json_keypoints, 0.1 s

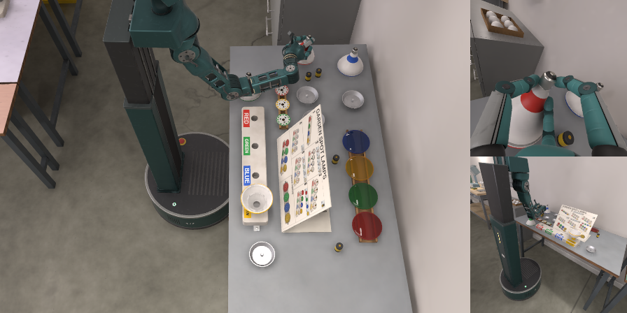R 567 341 133, 60 77 -23, 77 -63 -10, 35, tips 0 -26 155, 17 10 153, -28 16 153. Base. Camera 349 -1113 1741, -5 47 -88, 100 5 -3
{"arm": {"points": [495.4, 249.3, 160.2, 546.1, 358.8, 135.5, 588.7, 323.9, 129.9], "thumb": [0.0, -26.2, 154.9], "index": [16.8, 9.7, 152.9], "middle": [-28.0, 16.2, 153.4]}, "base": [0.0, 0.0, 0.000]}

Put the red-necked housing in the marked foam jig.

{"arm": {"points": [493.8, 252.4, 194.5, 541.6, 352.9, 145.4, 571.0, 326.2, 136.2], "thumb": [0.0, 1.4, 141.5], "index": [9.9, 5.8, 150.0], "middle": [-24.0, 14.2, 152.6]}, "base": [0.2, 0.0, 0.000]}
